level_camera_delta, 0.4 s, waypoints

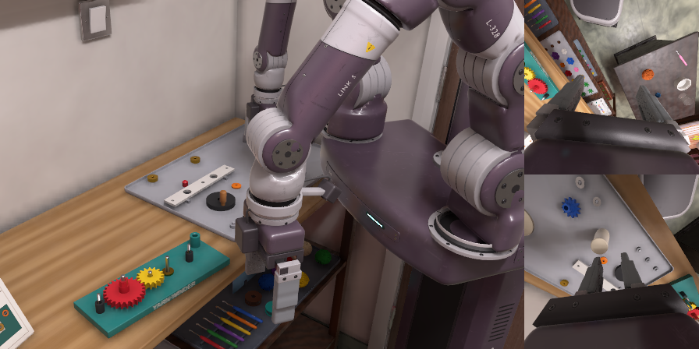R 34 612 1247, -1 100 -2, 37 -1 -93, 34. L 33 510 600, 0 100 0, 36 0 -93, 94. Base. Camera 743, 2 48 87, 100 -5 0

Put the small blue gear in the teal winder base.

R551525590502511499500 L500500500500500500500 B500500500
